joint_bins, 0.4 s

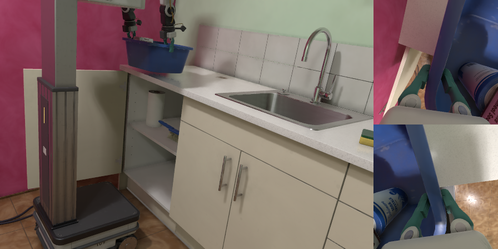R joints -29 54 -4 114 34 0 -12, 407 -25 906, 21 5 -98, 10 -100 -3, 18. L joints -10 62 -33 122 -67 -31 70, 375 307 902, 21 1 -98, 11 -99 1, 19. Torso joints 983. Camera -580 -1396 1054, 62 72 -31, 78 -61 12

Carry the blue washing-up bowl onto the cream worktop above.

157 143 120 91 119 153 120 1 117 137 142 74 50 148 223 0 128
